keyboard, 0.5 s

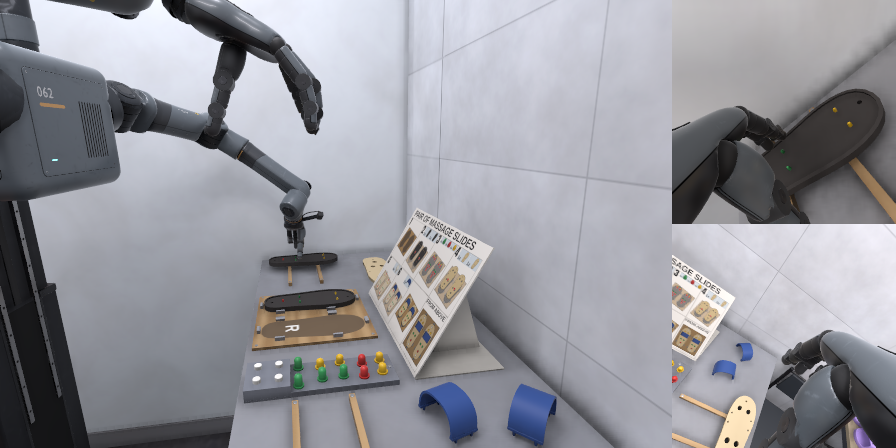R -87 -18 460, 0 100 0, 100 0 1, 96, tips 17 -13 122, 29 106 123, 6 107 125, -18 107 121. L -147 400 1299, -2 100 4, 13 4 -99, 96, tips 17 13 122, 29 -106 123, 6 -107 125, -13 -40 66. Base. Camera 479, -1 23 97, 100 3 0

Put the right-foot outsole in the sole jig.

L> a7 f17 w55
